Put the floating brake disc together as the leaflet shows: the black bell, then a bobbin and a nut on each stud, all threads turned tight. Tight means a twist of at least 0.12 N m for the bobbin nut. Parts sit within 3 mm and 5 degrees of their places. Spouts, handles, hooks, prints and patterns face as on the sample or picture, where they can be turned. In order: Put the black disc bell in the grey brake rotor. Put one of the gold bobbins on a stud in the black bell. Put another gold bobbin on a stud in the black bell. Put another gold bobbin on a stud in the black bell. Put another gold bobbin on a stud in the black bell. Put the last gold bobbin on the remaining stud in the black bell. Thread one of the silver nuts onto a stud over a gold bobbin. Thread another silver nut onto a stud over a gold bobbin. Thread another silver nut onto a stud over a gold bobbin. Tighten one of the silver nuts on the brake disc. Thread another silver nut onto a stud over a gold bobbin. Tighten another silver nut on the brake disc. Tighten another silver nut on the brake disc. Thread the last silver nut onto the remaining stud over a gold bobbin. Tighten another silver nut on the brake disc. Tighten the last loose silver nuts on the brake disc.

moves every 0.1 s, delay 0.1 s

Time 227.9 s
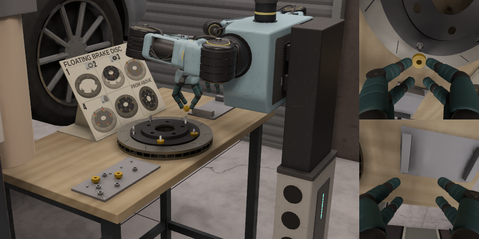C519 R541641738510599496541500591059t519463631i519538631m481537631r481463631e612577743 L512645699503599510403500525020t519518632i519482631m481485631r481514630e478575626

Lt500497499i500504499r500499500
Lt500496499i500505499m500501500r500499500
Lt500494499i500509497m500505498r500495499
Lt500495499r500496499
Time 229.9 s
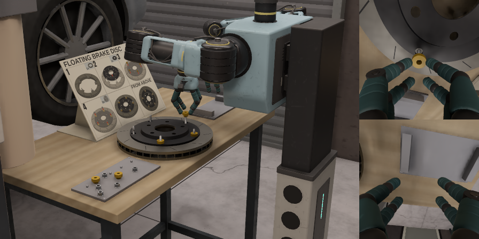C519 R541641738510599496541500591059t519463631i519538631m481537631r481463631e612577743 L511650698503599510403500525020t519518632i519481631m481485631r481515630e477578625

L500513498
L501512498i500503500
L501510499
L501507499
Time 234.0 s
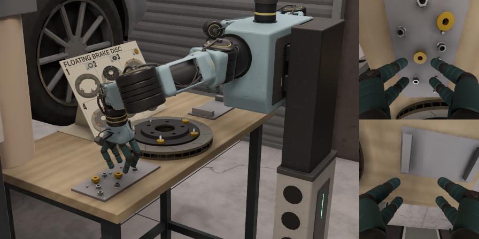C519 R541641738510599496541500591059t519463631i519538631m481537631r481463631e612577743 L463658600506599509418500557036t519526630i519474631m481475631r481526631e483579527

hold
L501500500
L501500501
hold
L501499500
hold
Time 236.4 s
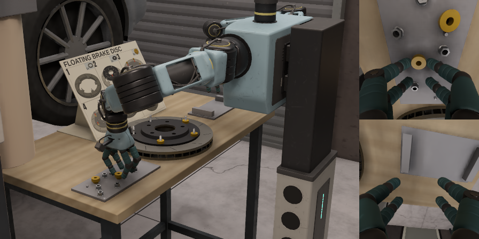C519 R541641738510599496541500591059t519463631i519538631m481537631r481463631e612577743 L463663601506599509418500557022t519519631i519480631m481482631r481519631e481580528

L501486503500499500500t500472485i500539475m500538475r500462475
L502473513500494500500t500477488i500534480m500523485r500477485
L504462528500488500500t500480491i500531484m500517490r500482490
L505459549500479500500t500483494i500528487m500514493r500486493e470486531
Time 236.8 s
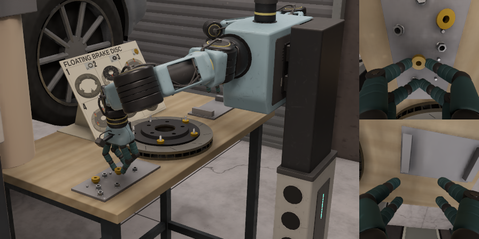C519 R541641738510599496541500591059t519463631i519538631m481537631r481463631e612577743 L463656603505599509416499554016t519515629i519483630m481496625r481506626e480579529

L507464565500471499500t500484494i500526488m500512494r500487494e460480549
L508475576500466499500t500486495i500524489m500510495r500489495
L509486579500464500500t500488496i500520492m500507497r500492497
L510494580501463500500t500491497i500516494m500503499r500496498
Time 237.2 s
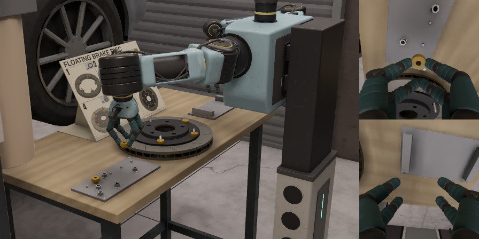C519 R541641738510599496541500591059t519463631i519538631m481537631r481463631e612577743 L465645627502600509402500521017t519516630i519483630m481495626r481506627e465572551

L510498579502463500500t500493498i500513495m500501500r500499499
L510500578502463500500t500494499i500510497m500498501r500502501e487495582
L509500578501463500500t500496499i500508498m500496502r500504501
L509500578501463501500t500496499i500506498m500495502r500505502
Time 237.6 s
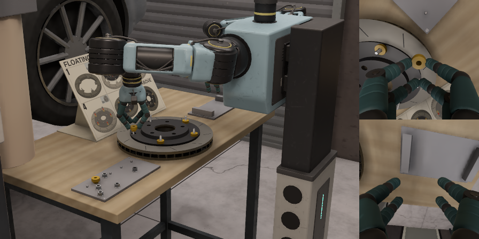C519 R541641738510599496541500591059t519463631i519538631m481537631r481463631e612577743 L468644655498600509403500475018t519517631i519482631m481493627r481508628e460570580

L509500577502463501500t500497499i500504499m500494502r500505502
L509500576502463501500t500498500i500503499m500495502r500505502e521506577
L509500573502464500500m500495501r500504501e528507572
L508499562502469501500m500497501
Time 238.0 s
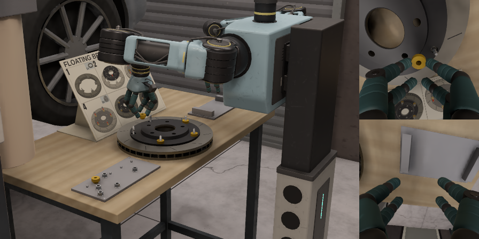C519 R541641738510599496541500591059t519463631i519538631m481537631r481463631e612577743 L471644683494600507424499435020t519517631i519481631m481488629r481513630e467572608

L507499549502475501500t500498499
L504501530502485501500i500503499r500501500
L501503515501492501500
Lt500496498i500506498m500503499r500498499
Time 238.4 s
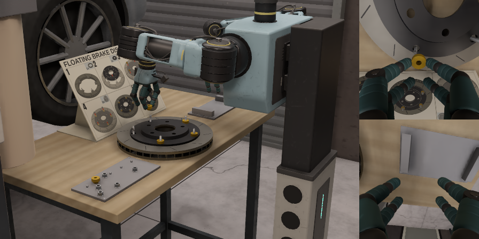C519 R542641738510599496541500591059t519463631i519538631m481537631r481463631e612577743 L474644700492600505445499417020t519517631i519481631m481485630r481515630e475575622

Lt500493498i500511497m500507498r500493498
L500500499501500500500t500492498i500513496m500509497r500492498
Lt500492497i500514495m500509496r500491497
Li500512496m500504498r500496498
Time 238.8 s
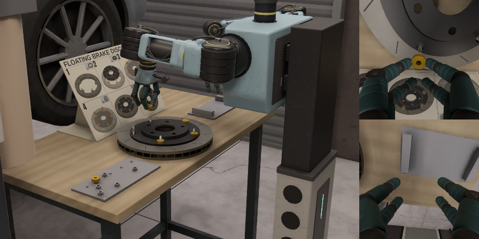C519 R541641738510599496541500591059t519463631i519538631m481537631r481463631e612577743 L474645700491599505446500416018t519516631i519482631m481492628r481510628e475575622

L500499498t500495498i500508497m500498500r500502500
Lt500497499i500506498m500495502r500505502
L501501497t500498500i500504499m500493503r500506503
L503504494m500495502r500505502
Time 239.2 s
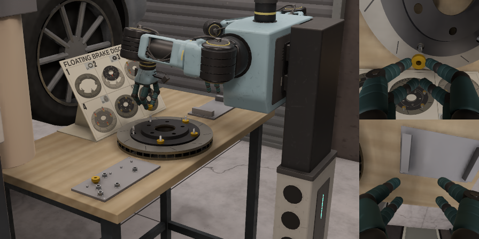C519 R541641738510599496541500591059t519463631i519538631m481537631r481463631e612577743 L474645700491599506446500416019t519517630i519482631m481491628r481510628e475575622

L504507493t500497499i500506498m500498500r500502500
L503508495m500499500
L502508497t500497499i500505499r500501500
L501508498t500496499i500507498m500501500r500499500
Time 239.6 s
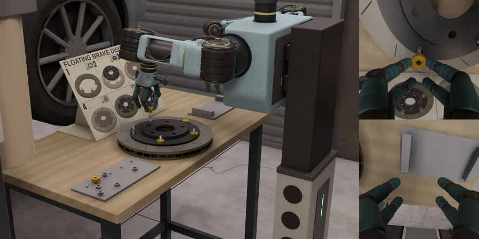C519 R541641738510599496541500591059t519463631i519538631m481537631r481463631e612577743 L475647699491599506446500416019t519517631i519482631m481488629r481513629e474576621

L501509498t500493497i500511496m500505498r500495498
L500511499t500493498i500512496m500506498r500494498
L500512499t500493498
L500512499i500510497m500502500r500498500
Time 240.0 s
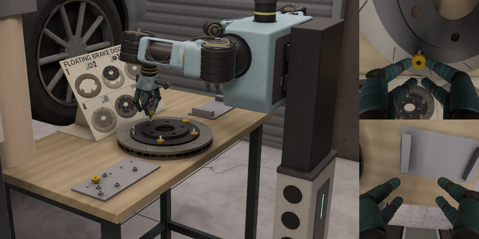C519 R541641738510599496541500591059t519463631i519538631m481537631r481463631e612577743 L475651699491599505446500416018t519516630i519482631m481492628r481509628e475578622

L500512498t500494498i500509497m500499500r500501500
L501510498t500496499i500507498m500497501r500503501
L501508498i500505499m500495502r500505502
L501505499t500498500i500504499m500495502r500505502
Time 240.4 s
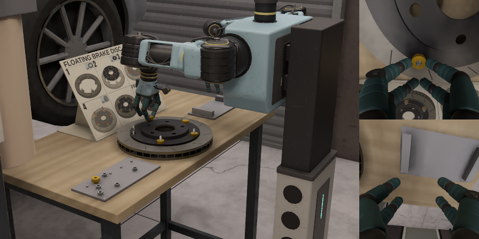C519 R541641738510599496541500591059t519463631i519538631m481537631r481463631e612577743 L475656699491599505446500416019t519517631i519482631m481491628r481510628e475581622

L500503499i500503499m500495502r500505502
hold
L500501498t500499500i500501500m500496501r500504501
hold
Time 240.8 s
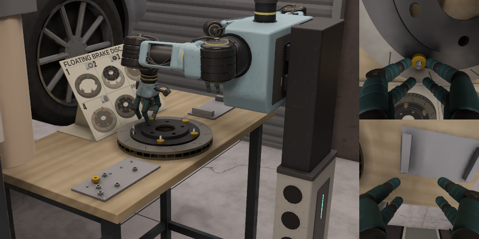C519 R542641738510599496541500591059t519463631i519538631m481537631r481463631e612577743 L475657699491599505446500416019t519517631i519481631m481485630r481516630e475581622

hold
L500500499m500499500r500501500
L500499499i500501500m500501500r500499500
Lt500501500i500499500m500500499r500500499
L500498499t500503500i500497500m500498500r500502500
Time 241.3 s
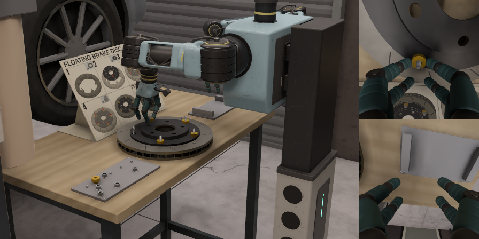C519 R541641738510599496541500591059t519463631i519538631m481537631r481463631e612577743 L475656699491599505446500416020t519518631i519481631m481484630r481517630e475581622

L501493498t500505500i500495500m500495500r500505500
L500486497500499500500t500506500i500495500m500493501r500506501e499491500
L498476488500497500500t500504500i500497500e492484492
L494470477500493500500i500499500m500496501e486477480
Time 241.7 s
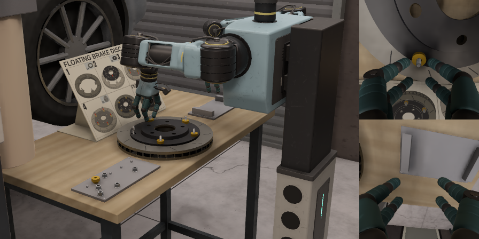C519 R541641738510599496541500591059t519463631i519538631m481537631r481463631e612577743 L475654699491599505447500415030t519523631i519476631m481480630r481521631e474578621

L487473457500486500500
L481482440500480500500r500501500
L477490427500475499500m500499500r500501500
L476496421500473499500e478488433
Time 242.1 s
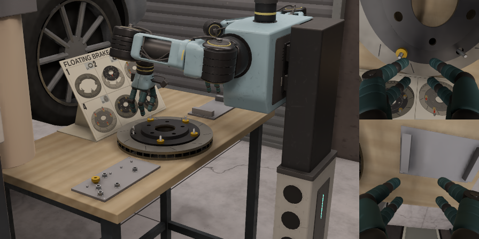C519 R541641738510599496541500591059t519463631i519538631m481537631r481463631e612577743 L470645683490599504463500407032t519524631i519476631m481477631r481523631e465571604

L476498418499472499500r500501500
L477500418499472499500
L478500418499472500500
L478500418499472500500e504501428
